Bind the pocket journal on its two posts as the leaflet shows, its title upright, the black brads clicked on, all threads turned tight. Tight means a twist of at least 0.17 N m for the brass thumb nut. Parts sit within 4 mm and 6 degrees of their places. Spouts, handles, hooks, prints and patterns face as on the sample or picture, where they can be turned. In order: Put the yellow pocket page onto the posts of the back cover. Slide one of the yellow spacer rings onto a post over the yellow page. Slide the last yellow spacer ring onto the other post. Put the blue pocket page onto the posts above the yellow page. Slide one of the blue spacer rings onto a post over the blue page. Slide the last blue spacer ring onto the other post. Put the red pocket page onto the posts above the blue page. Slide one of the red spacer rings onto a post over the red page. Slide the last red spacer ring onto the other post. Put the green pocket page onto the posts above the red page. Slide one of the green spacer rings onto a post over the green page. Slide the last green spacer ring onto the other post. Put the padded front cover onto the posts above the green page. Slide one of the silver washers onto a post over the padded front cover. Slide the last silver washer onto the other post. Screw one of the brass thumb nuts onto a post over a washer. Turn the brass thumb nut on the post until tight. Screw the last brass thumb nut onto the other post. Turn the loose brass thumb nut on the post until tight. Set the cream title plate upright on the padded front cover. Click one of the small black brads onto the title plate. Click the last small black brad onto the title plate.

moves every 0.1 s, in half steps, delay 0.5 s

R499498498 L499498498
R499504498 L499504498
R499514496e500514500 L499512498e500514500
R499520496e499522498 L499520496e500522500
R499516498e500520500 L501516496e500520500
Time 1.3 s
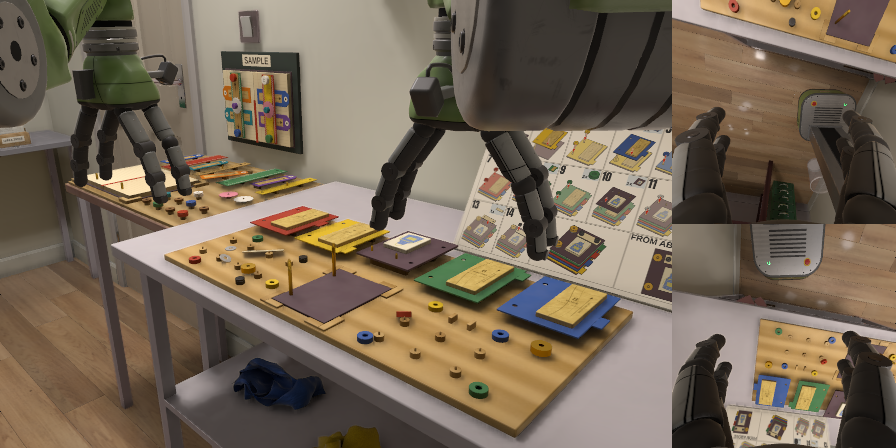C519 R531544368500600500416500554126t518426647i518574647m482574647r482426647e525497293 L439544414500600500584500446126t518574647i518426647m482426647r482574647e441503340

Le500508500
hold
L499498498
hold
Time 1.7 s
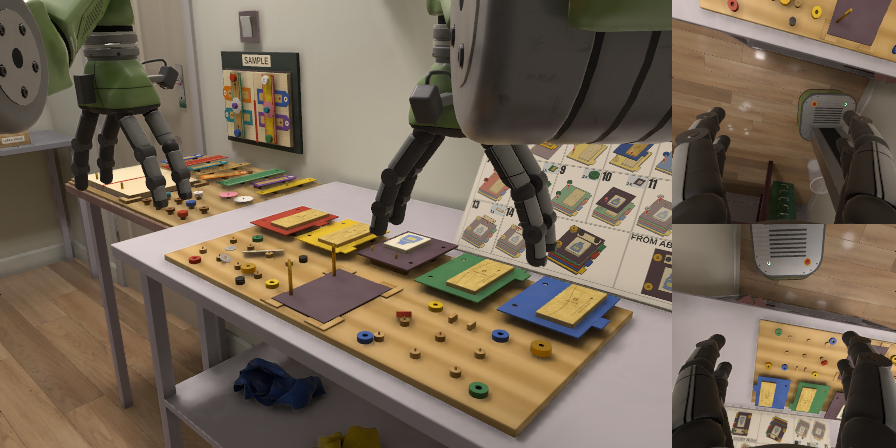C519 R531546368500600500416500554126t518426647i518574647m482574647r482426647e525498293 L439546414500600500584500446126t518574647i518426647m482426647r482574647e441504340

hold
B501502499
B503508497
B506517493
B509527489
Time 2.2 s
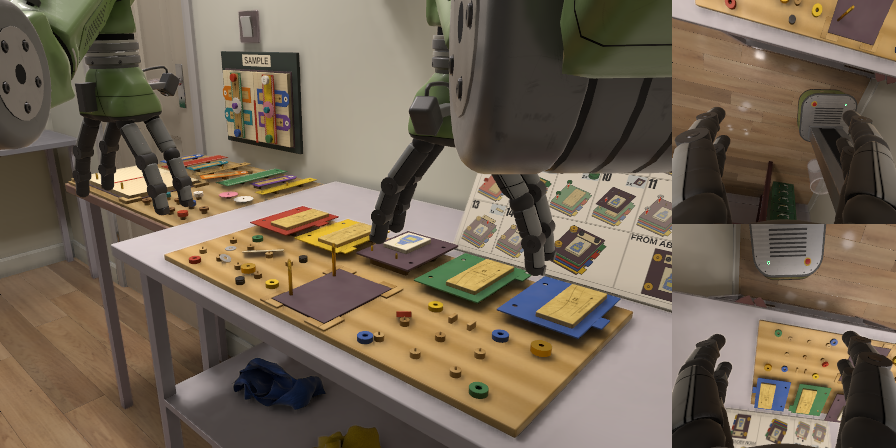C519 R531547368500600500416500554126t518426647i518574647m482574647r482426647e525501293 L439547414500600500584500446126t518574647i518426647m482426647r482574647e441507340

B512536485
B516544482
B518551479
B520556477
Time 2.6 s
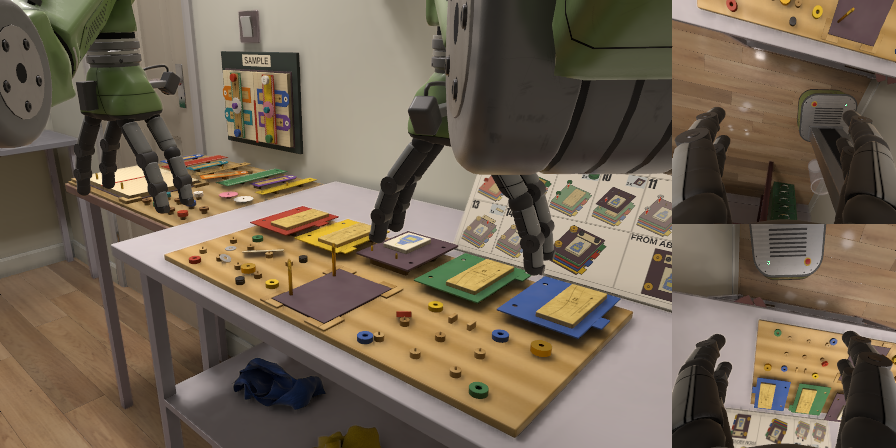C519 R530547369500600500416500554126t518426647i518574647m482574647r482426647e524501294 L439547415500600500584501446126t518574647i518426647m482426647r482574647e440507341

B521558475
B522559474
B521559475
B521558476
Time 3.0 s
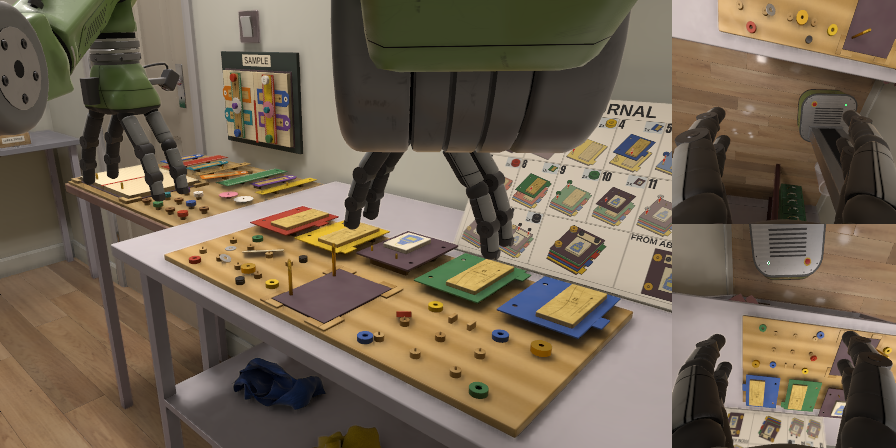C519 R523547380500600500419500558126t518426647i518574647m482574647r482426647e515501304 L434547430500600500581500442126t518574647i518426647m482426647r482574647e433507354

B520555477
B518550479
B515543482
B512535485
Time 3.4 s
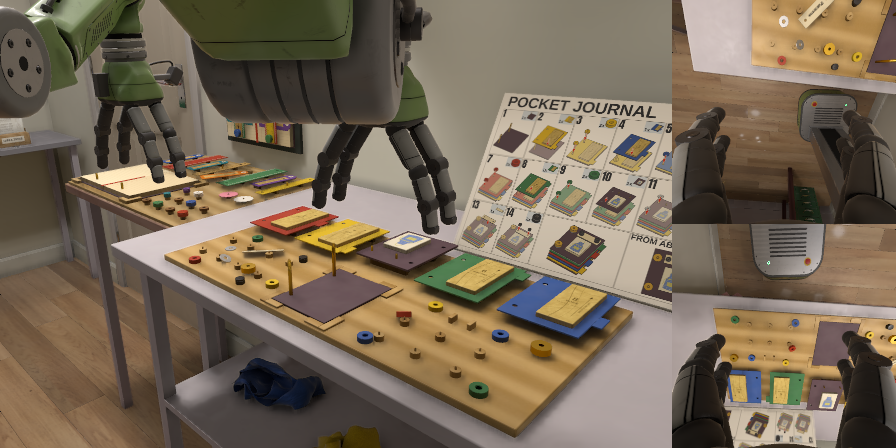C519 R513547397500600500423500564126t518426647i518574647m482574647r482426647e500501321 L428547454500600500577500436126t518574647i518426647m482426647r482574647e422507378

B509526489
B506517493
B502508497
hold
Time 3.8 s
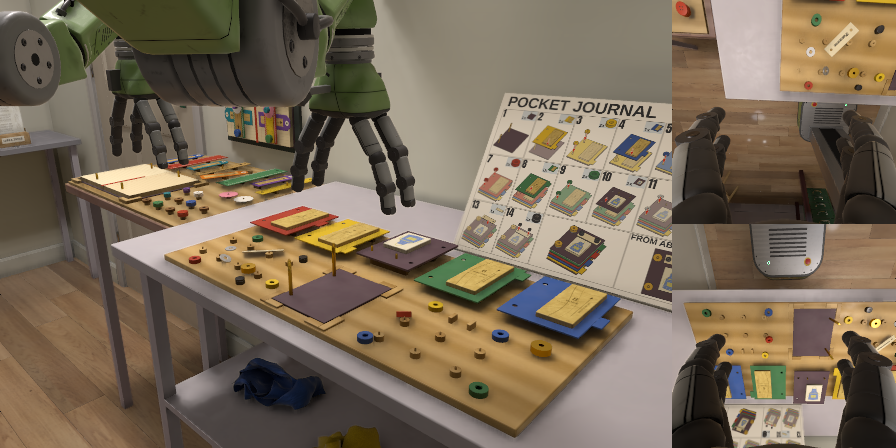C519 R506547414500600500427500569126t518426647i518574647m482574647r482426647e487501339 L424547476500600500572500431126t518574647i518426647m482426647r482574647e413507401

hold
hold
hold
hold
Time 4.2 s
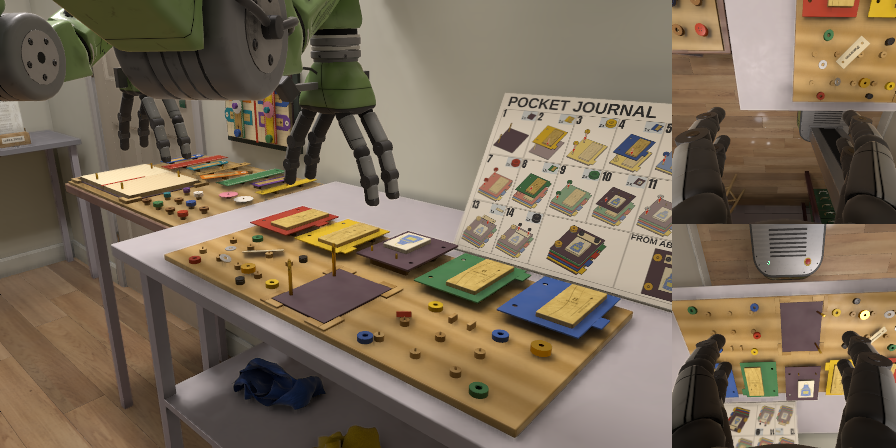C519 R503547421500600500430500571126t518426647i518574647m482574647r482426647e481501348 L423547486500600500570500429126t518574647i518426647m482426647r482574647e409507412

hold
hold
hold
hold
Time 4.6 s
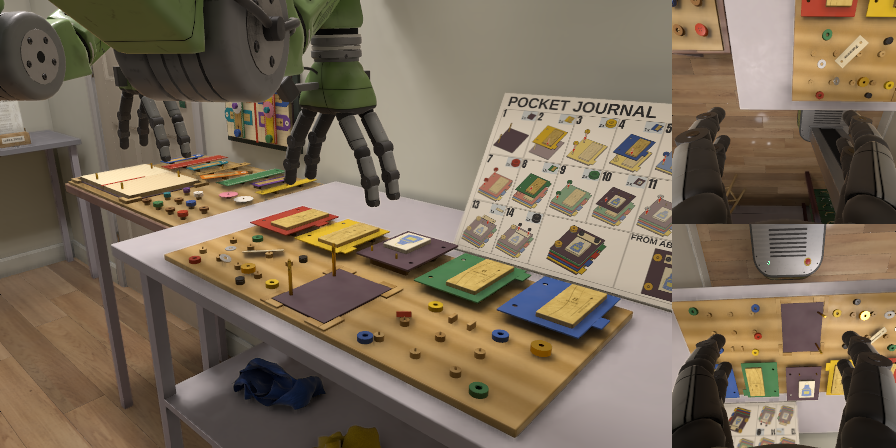C519 R503547420500600500430500571126t518426647i518574647m482574647r482426647e481501349 L424547485500600500570500429126t518574647i518426647m482426647r482574647e409507413

hold
hold
hold
hold
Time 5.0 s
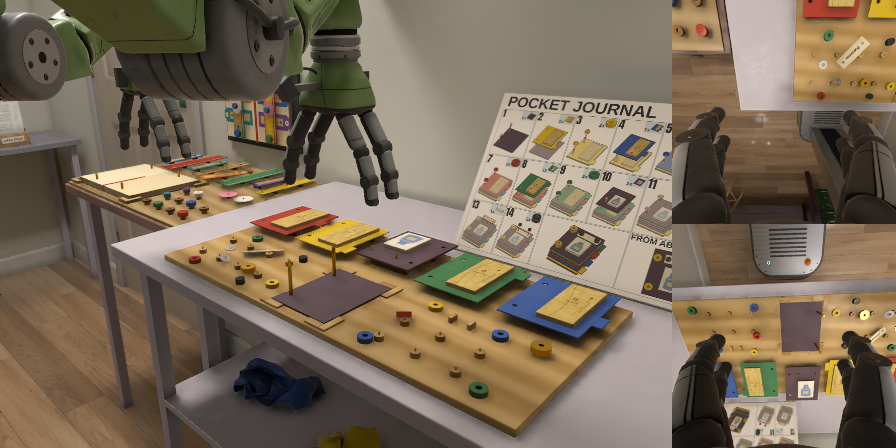C519 R503547421500600500430500571126t518426647i518574647m482574647r482426647e481501349 L423547486500600500570500429126t518574647i518426647m482426647r482574647e409507413

hold
hold
hold
hold
hold
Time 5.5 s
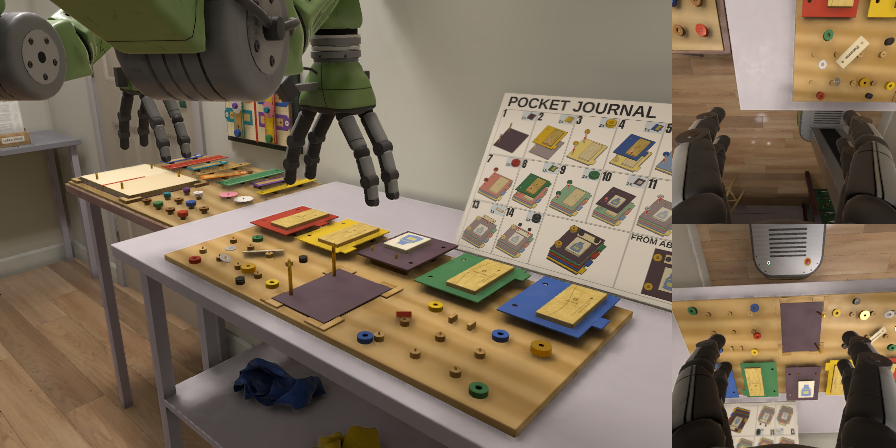C519 R503547421500600500430500571126t518426647i518574647m482574647r482426647e481501349 L424547485500600500570500429126t518574647i518426647m482426647r482574647e409507413

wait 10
R513508495504502498500t500505500i500495500m500495500r500505500 L506502499500512500500t500495500i500505500m500505500r500495500
R532520492506506494500t500510500i500490500m500490500r500510500 L515504499500526500500e502496499
R556536486509510491500t500511500i500489500m500489500r500511500 L528508497500544500500t500495500i500505500m500505500r500495500e502490499
R575548483511512487500t500509500i500489500m500489500r500511500 L538512495500558500500t500498501i500504501m500504501r500496501
R589560480514514484500t500507500i500489500m500489500r500511500 L546514496500572500500t500494502i500510503m500510503r500490503
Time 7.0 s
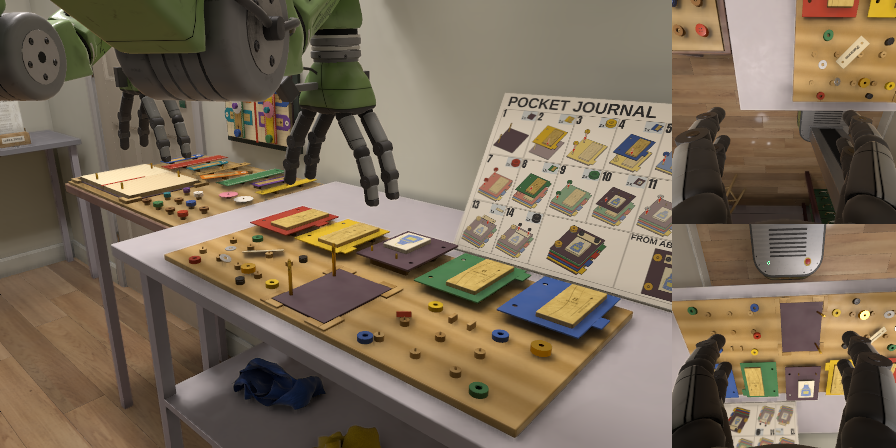C519 R503547421500600500430500571126t518426647i518574647m482574647r482426647e481501349 L424547485500600500570500429126t518574647i518426647m482426647r482574647e409507413

R598564479515516481500t500505500i500489500m500489500r500511500 L549514499502580499500t500501500i500501500m500501500r500499500
R601568480515516481500t500505500i500489500m500489500r500511500 L549518499501582497500t500497501i500506501m500506501r500494501
R601566480515516481500t500506500i500489499m500489499r500511499 L549518499499584498500t500502498i500495498m500495498r500505498
R594562481512516480500t500508500i500489494m500489494r500511494 L551518498500584500500t500501499
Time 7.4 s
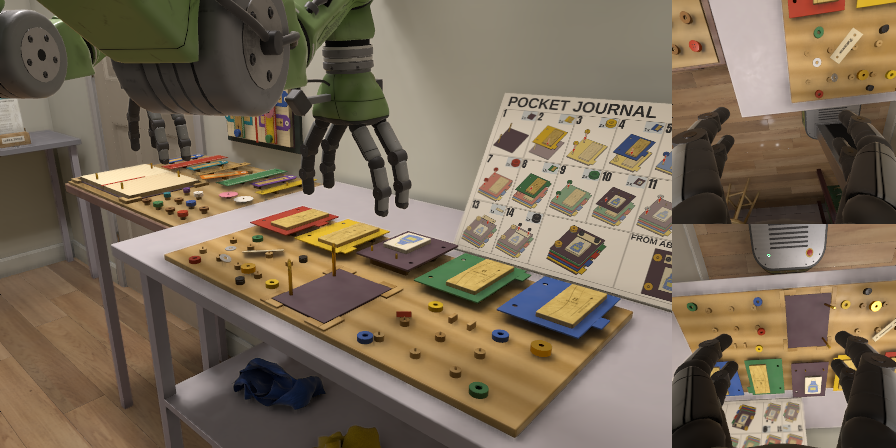C519 R509551420503600503432500574112t518436647i518564647m482564647r482436647e481504347 L427548485500600500556500417121t518569647i518431647m482431647r482569647e409506413

R582554483510514481500t500509500i500488489m500488489r500512489 L551516498500584500500
R562542485510510485500t500509497i500488485m500488485r500512485 L551516498499582498500
R542528489508506489500t500509494i500489489m500489489r500511489 L549516499499582498500
R521514493503504494500t500509490i500490494m500490494r500510494 L549518499501584497500
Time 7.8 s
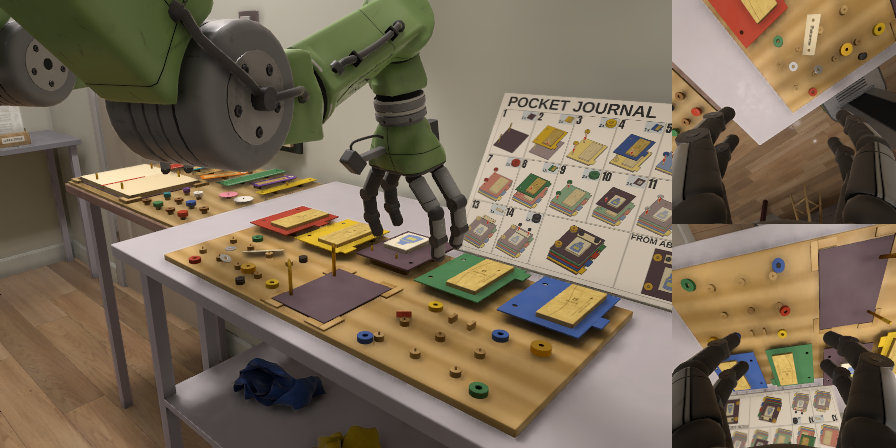C519 R530565416516598512441500581091t518444647i518551647m482551647r482449647e481512343 L437552485500600500504500400114t518567648i518437648m482437648r482563648e411509415

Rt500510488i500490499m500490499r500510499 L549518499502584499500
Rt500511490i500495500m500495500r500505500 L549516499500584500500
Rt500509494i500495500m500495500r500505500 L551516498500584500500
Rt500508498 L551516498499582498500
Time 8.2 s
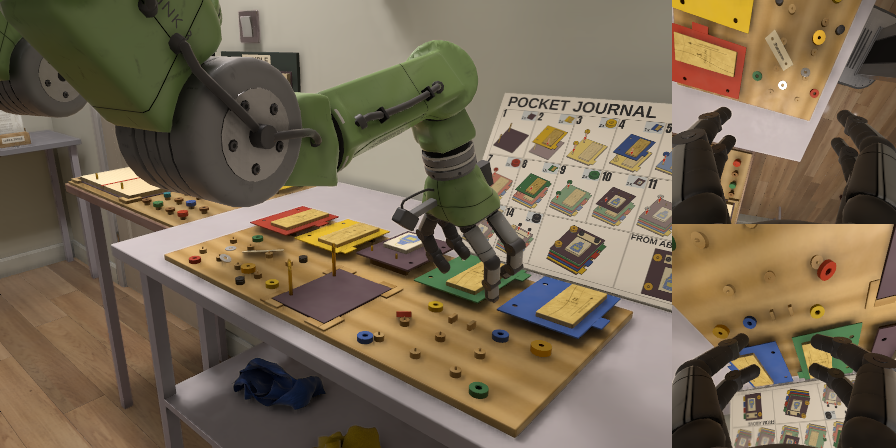C519 R548577413528594517449499586063t518455646i518534636m482534636r482466636e481517342 L448556485499600500445500416119t518568647i518433647m482433647r482567647e414513419

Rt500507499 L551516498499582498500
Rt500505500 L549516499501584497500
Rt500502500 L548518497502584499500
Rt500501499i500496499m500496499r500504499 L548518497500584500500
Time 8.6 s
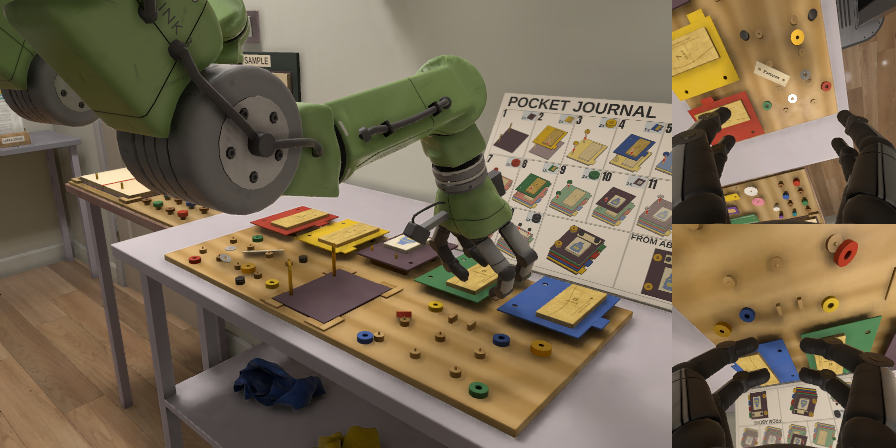C519 R550578413531593518450500587038t518469633i518523631m482523631r482477631e481518342 L459560485499600500407500464119t518568647i518432647m482432647r482568647e418516423

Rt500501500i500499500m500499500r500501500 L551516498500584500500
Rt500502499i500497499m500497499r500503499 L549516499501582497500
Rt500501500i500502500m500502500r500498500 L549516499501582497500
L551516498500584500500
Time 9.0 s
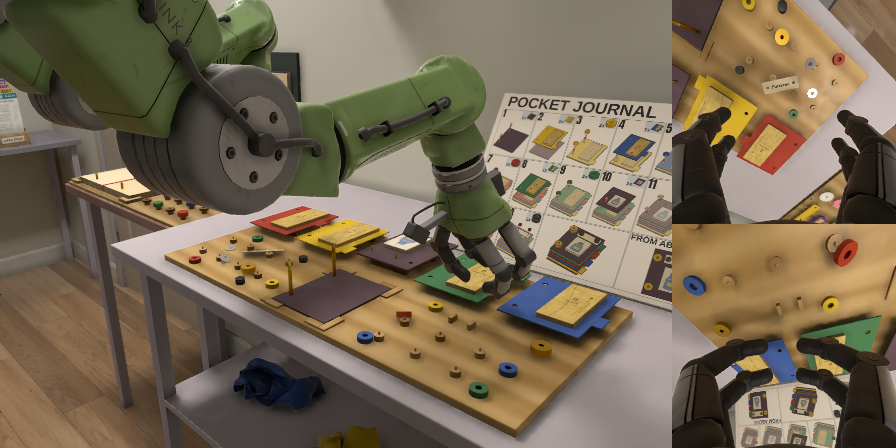C519 R551578413531593518450500587026t518478631i518520631m482520631r482480631e481518342 L470564485500600500403500524119t518568647i518432647m482432647r482568647e423518426

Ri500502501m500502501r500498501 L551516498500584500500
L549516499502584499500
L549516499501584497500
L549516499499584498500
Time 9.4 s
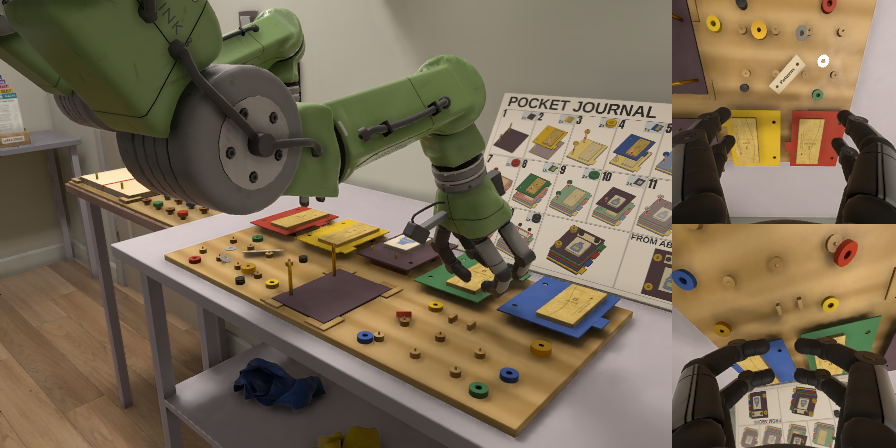C519 R551578413531593518450500587023t518479630i518518630m482518630r482482630e481518342 L481568485500600500434500575119t518568647i518432647m482432647r482568647e429518430

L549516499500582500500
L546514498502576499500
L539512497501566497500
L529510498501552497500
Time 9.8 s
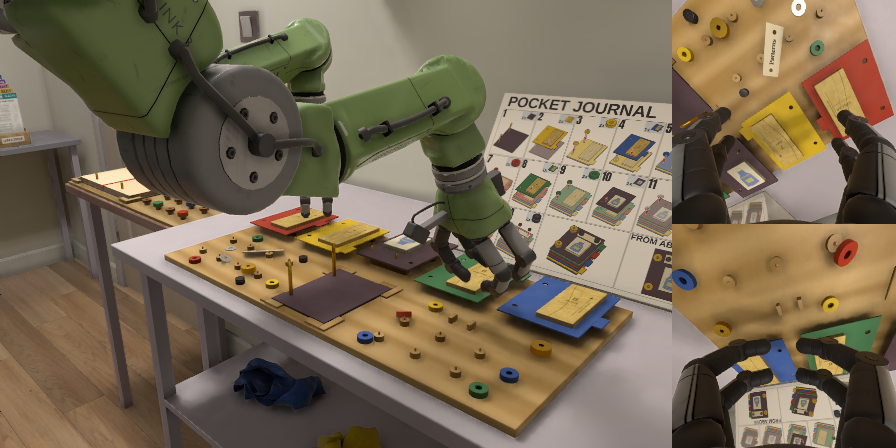C519 R551578413531593518450500587024t518480630i518520631m482520631r482480631e481518342 L492572485499600500490500600119t518568647i518432647m482432647r482568647e436518433

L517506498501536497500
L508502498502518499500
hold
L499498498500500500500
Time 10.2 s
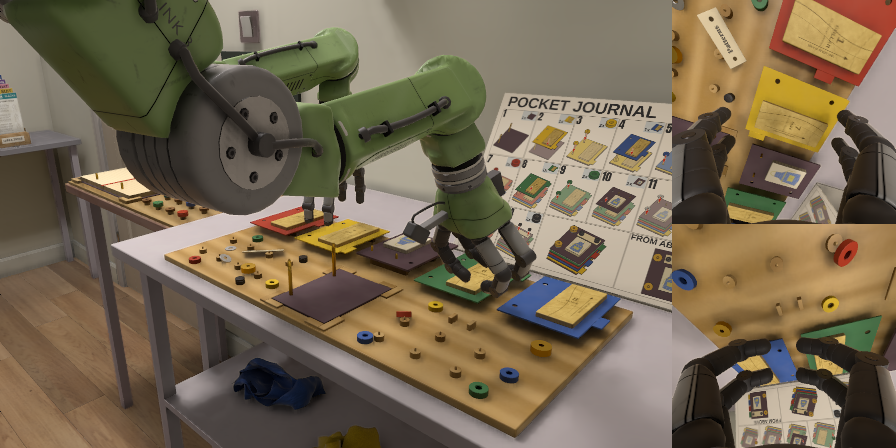C519 R551578413531593518450500587024t518480630i518520631m482520631r482480631e481518342 L502576485499600500548501588119t518568647i518432647m482432647r482568647e443515436

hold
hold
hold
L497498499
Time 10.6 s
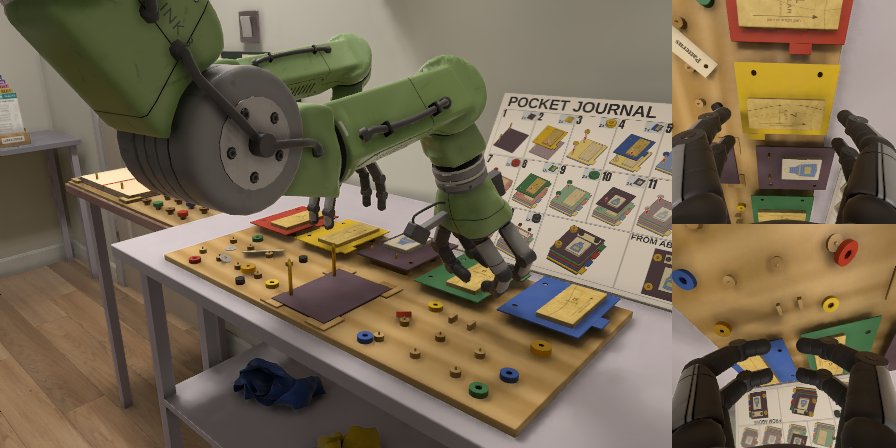C519 R551578413531593518450500587024t518480630i518520631m482520631r482480631e481518342 L507577485500600500570500571119t518568647i518432647m482432647r482568647e446514437

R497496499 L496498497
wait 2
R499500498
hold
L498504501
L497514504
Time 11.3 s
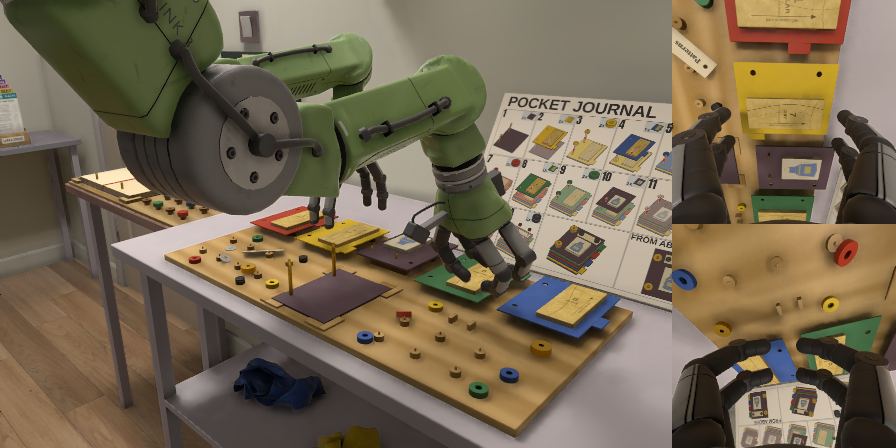C519 R550578413531593518450500587024t518480630i518520631m482520631r482480631e481518342 L507577485500600500570500571119t518568647i518432647m482432647r482568647e446514437

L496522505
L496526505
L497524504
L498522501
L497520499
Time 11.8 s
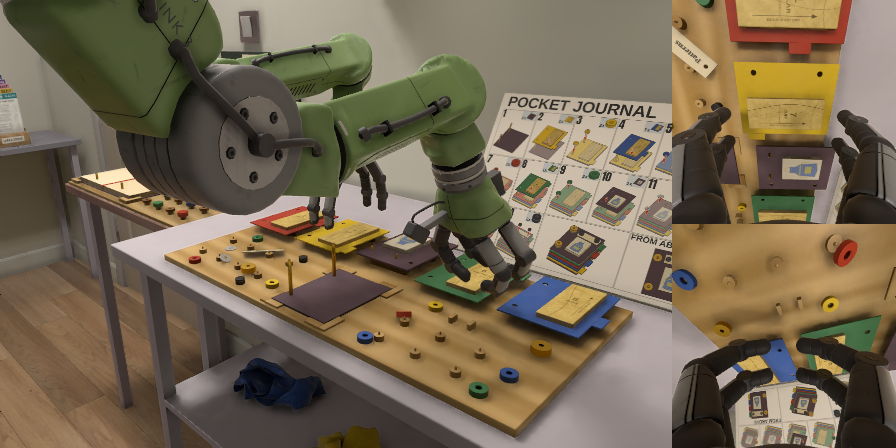C519 R550578413531593518450500587024t518480630i518520631m482520631r482480631e481518342 L507578485500600500570500571119t518568647i518432647m482432647r482568647e446514437

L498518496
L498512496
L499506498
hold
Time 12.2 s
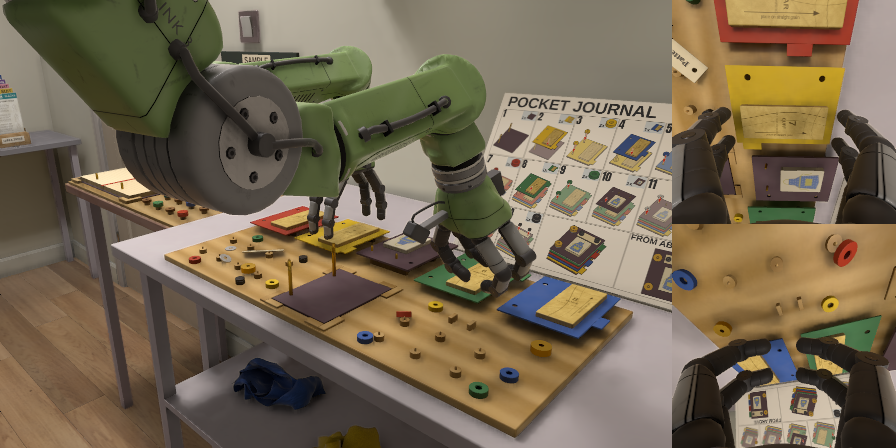C519 R550578413531593518450500587024t518480630i518520631m482520631r482480631e481518342 L507583486500600500570500571119t518568647i518432647m482432647r482568647e447514438

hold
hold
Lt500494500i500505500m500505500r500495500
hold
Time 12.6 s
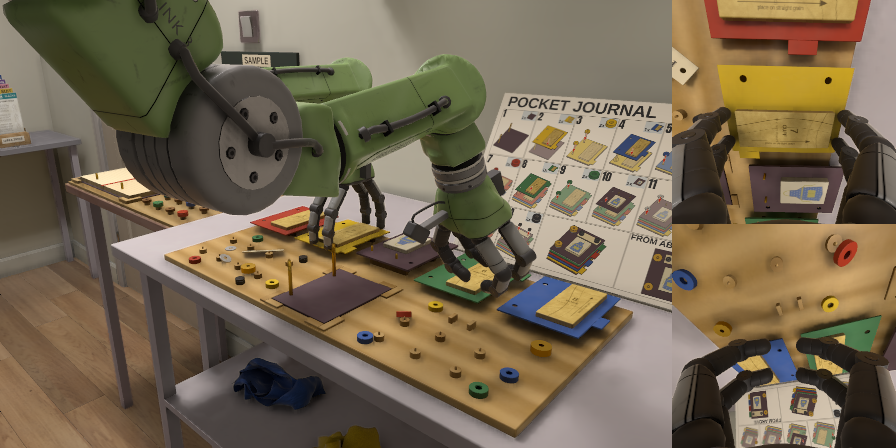C519 R550578413531593518450500587024t518480630i518520631m482520631r482480631e481518342 L507587486500600500570500571119t518568647i518432647m482432647r482568647e447514438

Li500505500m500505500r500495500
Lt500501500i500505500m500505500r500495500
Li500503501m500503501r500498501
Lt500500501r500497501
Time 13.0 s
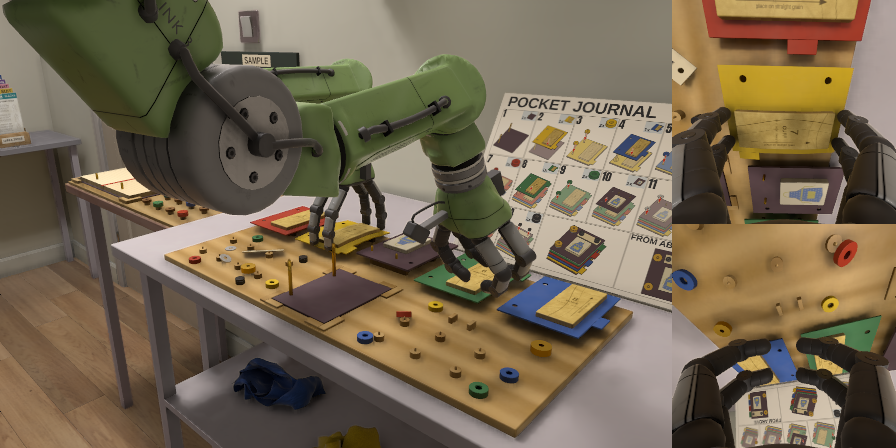C519 R550578413531593518450500587024t518480630i518520631m482520631r482480631e481518342 L507587486500600500570500571119t518567647i518432647m482432647r482567647e447514438

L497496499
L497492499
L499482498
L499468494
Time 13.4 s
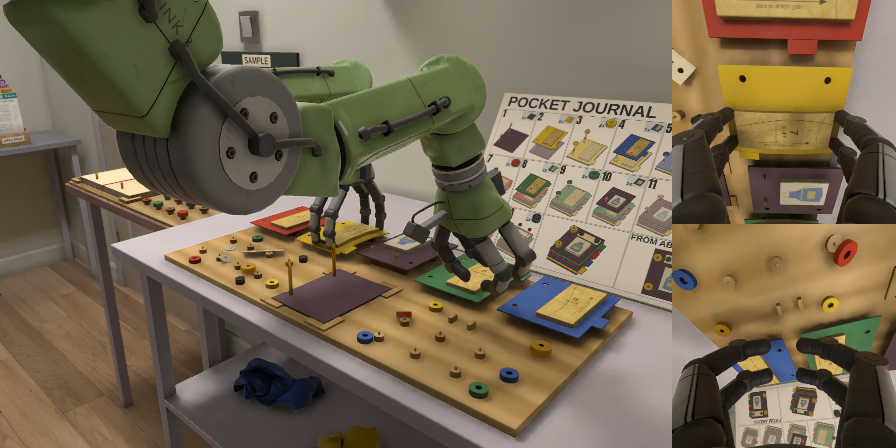C519 R550578413531593518450500587024t518480630i518520631m482520631r482480631e481518342 L507587486500600500570500571111t518564647i518437646m482437646r482563646e447514438

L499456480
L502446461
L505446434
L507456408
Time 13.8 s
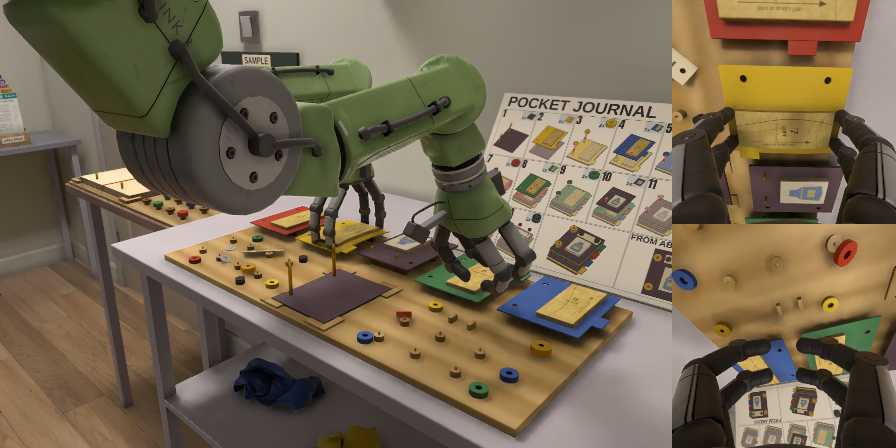C519 R550578413531593518450500587024t518480630i518520631m482520631r482480631e481518342 L507586486500600500570500571111t518564647i518437647m482437647r482564647e447514438

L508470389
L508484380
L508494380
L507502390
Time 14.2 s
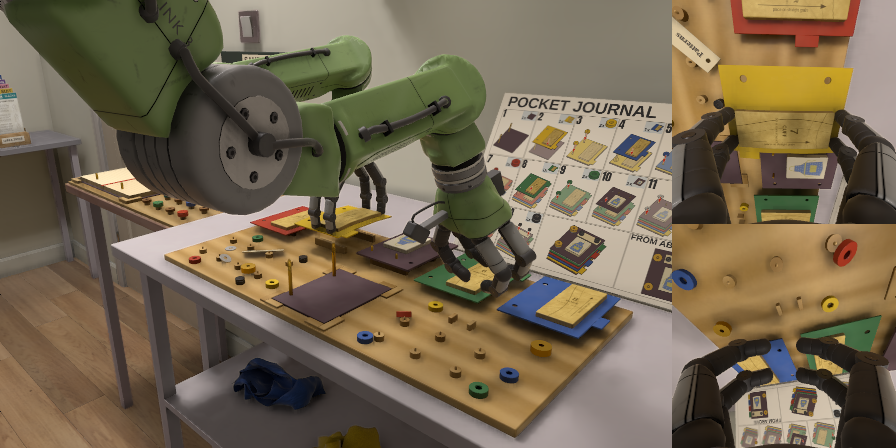C519 R550578413531593518450500587024t518480630i518520631m482520631r482480631e481518342 L507577480500600500570500571111t518564647i518437647m482437647r482564647e445515435

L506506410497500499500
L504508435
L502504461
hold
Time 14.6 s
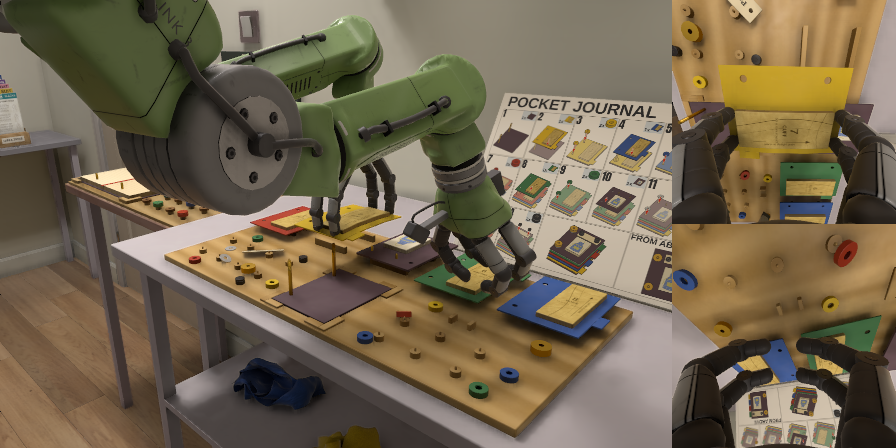C519 R550578412531593518450500587024t518480630i518520631m482520631r482480631e481518342 L509571457500600501570499571111t518564647i518437647m482437647r482564647e441518425

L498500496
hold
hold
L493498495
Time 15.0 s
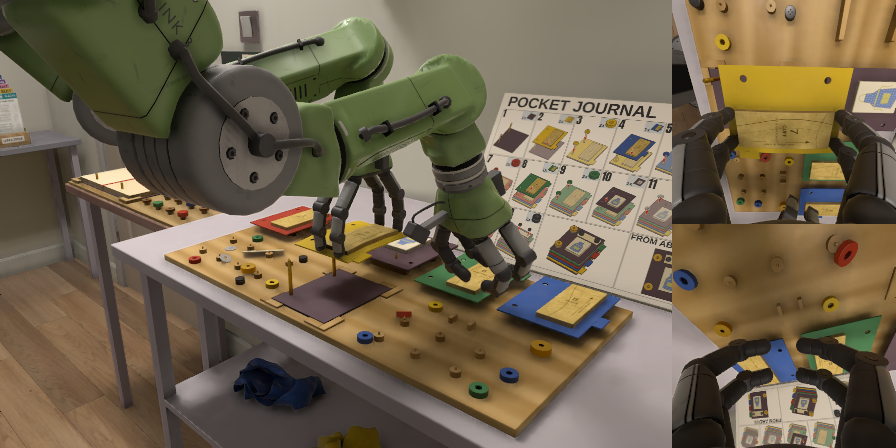C519 R551578412531593518450500587024t518480630i518520631m482520631r482480631e481518342 L510572440500600500570500571111t518564647i518437647m482437647r482564647e438520417

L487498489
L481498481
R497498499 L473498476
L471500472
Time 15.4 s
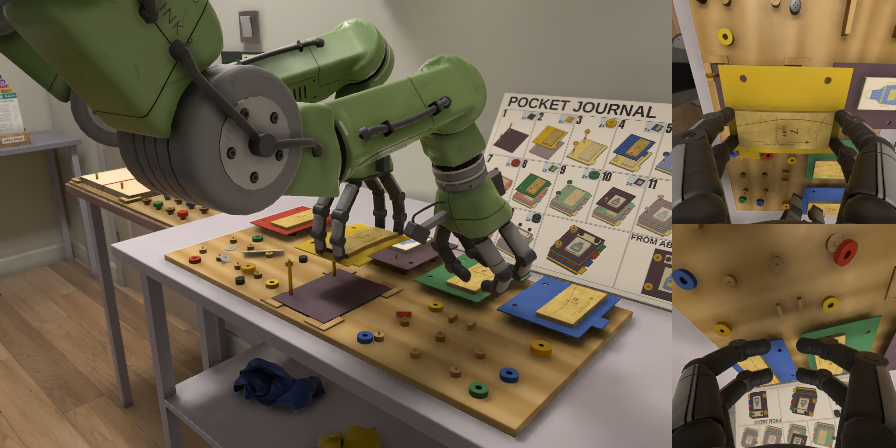C519 R551578413531593518450500587024t518480630i518520631m482520631r482480631e481518342 L511573439500600500570500571111t518564647i518437647m482437647r482564647e437520417

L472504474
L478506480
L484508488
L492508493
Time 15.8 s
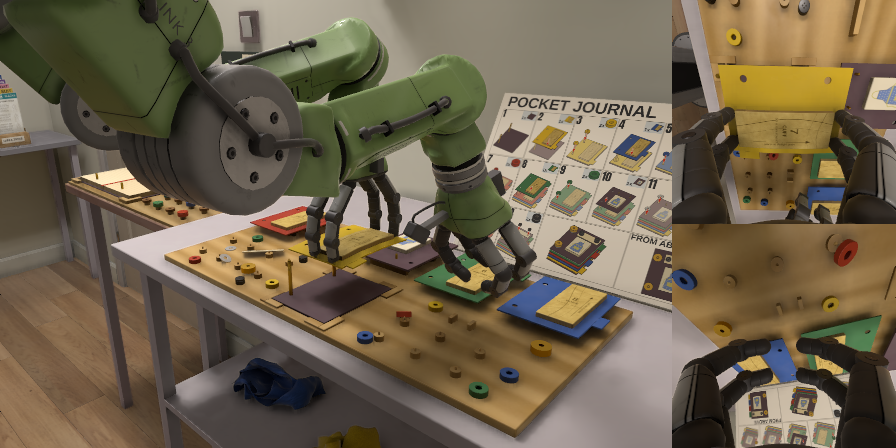C519 R551578413531593518450500587024t518480630i518520631m482520631r482480631e481518342 L508572437501600500570500571111t518564647i518437647m482437647r482564647e435521416

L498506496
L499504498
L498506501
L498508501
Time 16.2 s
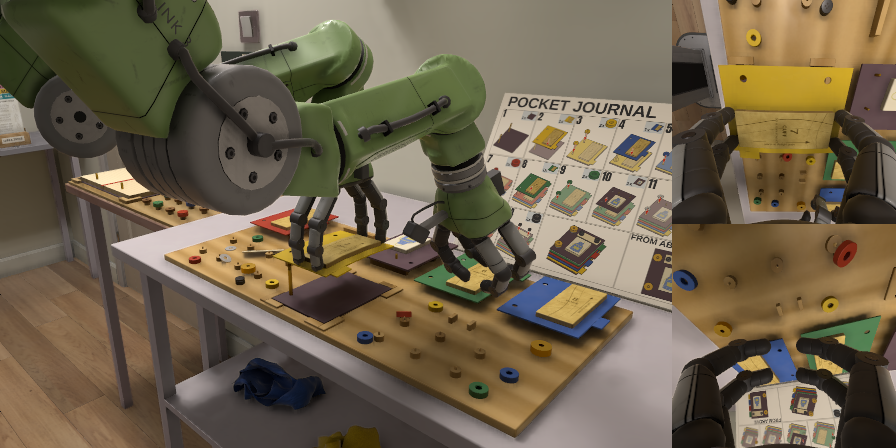C519 R550578412531593518450500587024t518480630i518520631m482520631r482480631e481518342 L503573432501600500570500571111t518564647i518437647m482437647r482564647e429522413

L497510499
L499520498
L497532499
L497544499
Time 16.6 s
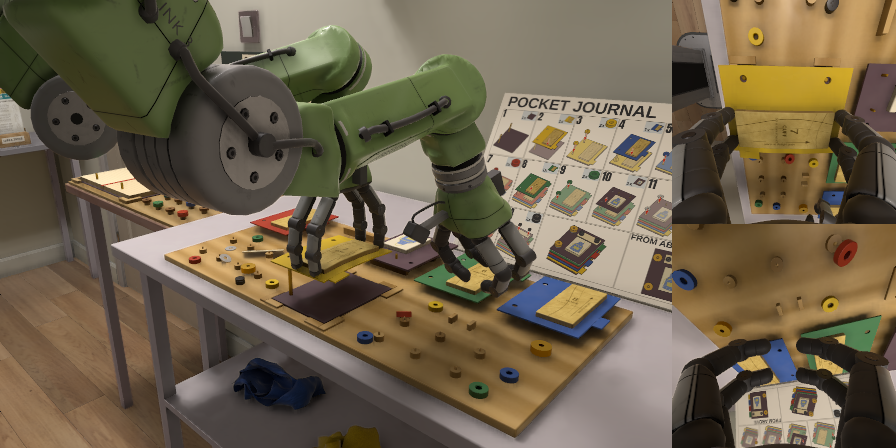C519 R551578413531593518450500587024t518480630i518520631m482520631r482480631e481518342 L503575431500600500570500571111t518564647i518437647m482437647r482564647e428523413

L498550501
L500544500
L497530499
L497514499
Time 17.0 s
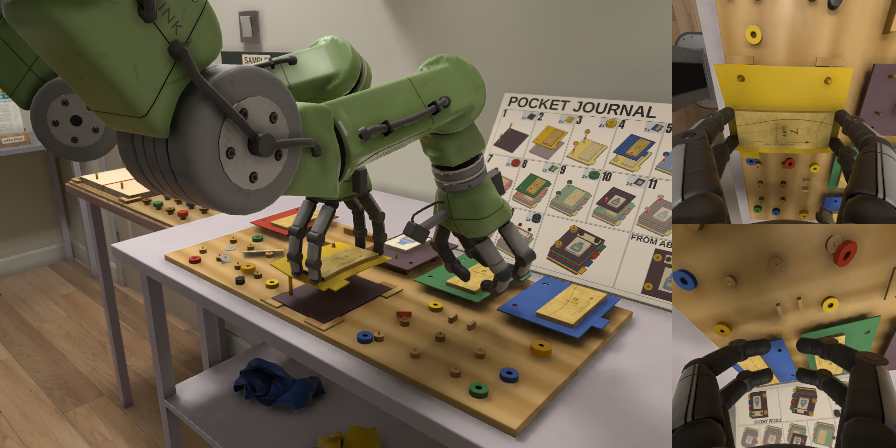C519 R550578412531593518450500587024t518480630i518520631m482520631r482480631e481518342 L503579431500600500570500571111t518564647i518437647m482437647r482564647e428523413

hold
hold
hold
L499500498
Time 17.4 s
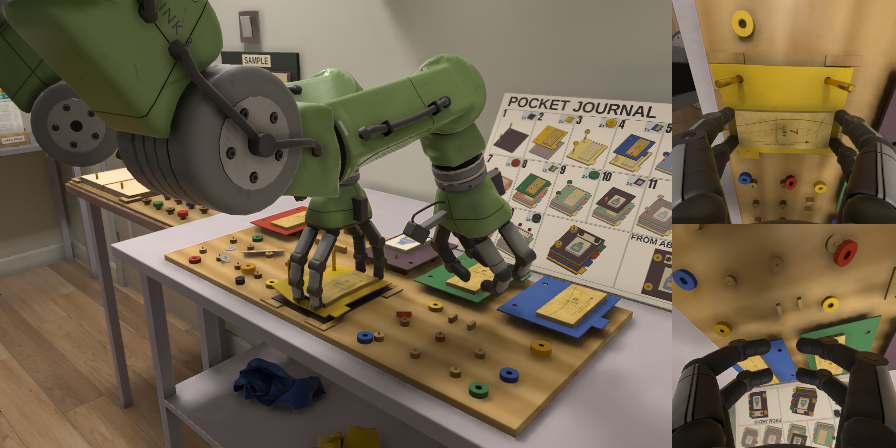C519 R550578413531593518450500587024t518480630i518520631m482520631r482480631e481518342 L503588432500600499570500571111t518564647i518437647m482437647r482564647e428525413

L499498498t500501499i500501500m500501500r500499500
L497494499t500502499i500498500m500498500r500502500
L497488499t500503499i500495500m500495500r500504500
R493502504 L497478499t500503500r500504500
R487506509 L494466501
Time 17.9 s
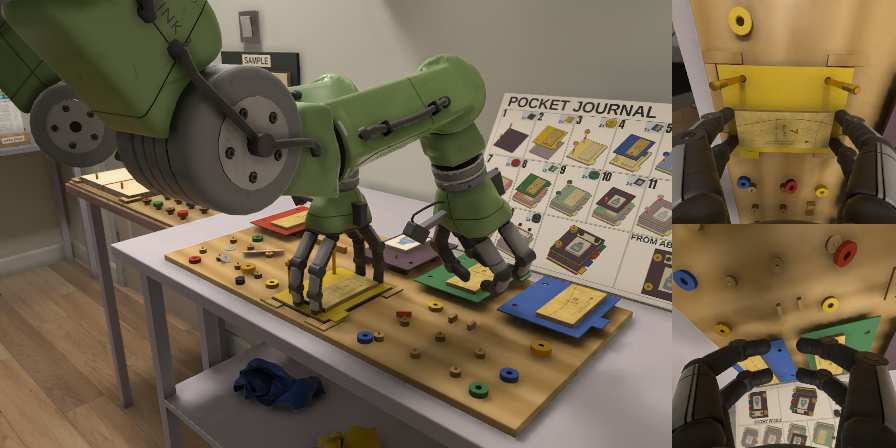C519 R550578412531593518450500587024t518480630i518520631m482520631r482480631e481518342 L503589432500600500570500571112t518564647i518437647m482437647r482564647e428525413

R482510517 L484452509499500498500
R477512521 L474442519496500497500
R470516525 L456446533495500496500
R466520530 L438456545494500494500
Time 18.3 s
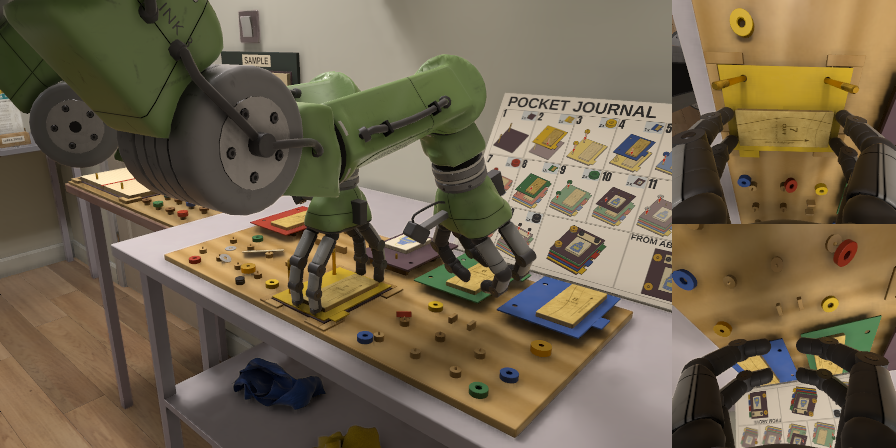C519 R550578413531593518450500587024t518480630i518520631m482520631r482480631e481518342 L502588432500600500570500571116t518566646i518434647m482435647r482566647e427525412

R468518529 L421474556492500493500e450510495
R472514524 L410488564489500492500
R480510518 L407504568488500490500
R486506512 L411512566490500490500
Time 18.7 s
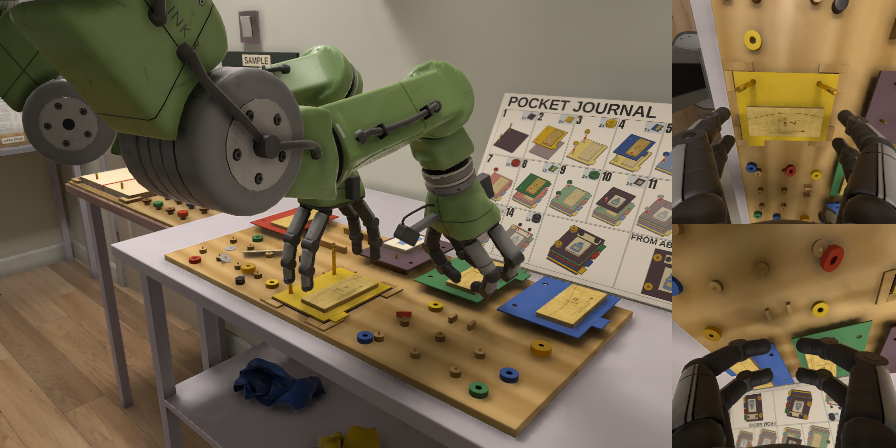C519 R547580416531593518450500587024t518480630i518520631m482520631r482480631e482518343 L500579433502600499570500571121t518568647i518432647m482432647r482568646e425524412

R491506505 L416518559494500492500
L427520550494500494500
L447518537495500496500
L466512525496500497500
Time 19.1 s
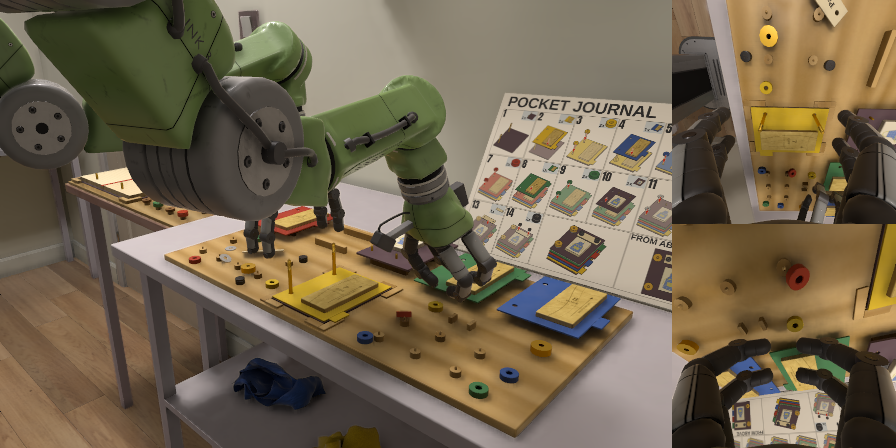C519 R541584422531593518450500587024t518480630i518520631m482520631r482480631e482520345 L484573445508599493570500571121t518568647i518432647m482432647r482568646e414525411

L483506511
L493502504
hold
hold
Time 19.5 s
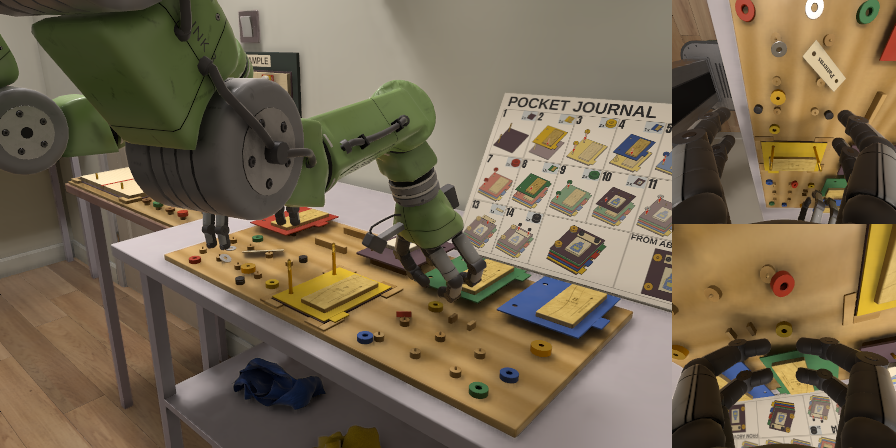C519 R539586424531593518450500587024t518480630i518520631m482520631r482480631e482520345 L467576457515598486570500571121t518568647i518432647m482432647r482568646e409526408

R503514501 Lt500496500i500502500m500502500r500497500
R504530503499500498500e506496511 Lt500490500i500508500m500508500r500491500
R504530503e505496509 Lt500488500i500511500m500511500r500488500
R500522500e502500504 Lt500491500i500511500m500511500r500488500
